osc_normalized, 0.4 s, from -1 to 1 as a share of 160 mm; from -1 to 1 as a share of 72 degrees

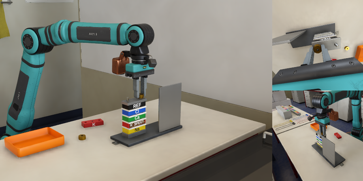R 823 -64 172, 0 0 -100, -30 -95 0, 25. Camera 1418 -1216 521, -45 85 -25, 88 47 0

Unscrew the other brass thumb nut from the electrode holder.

[-0.003, 0.000, 0.004, -0.002, 0.001, -0.569, 0.26]
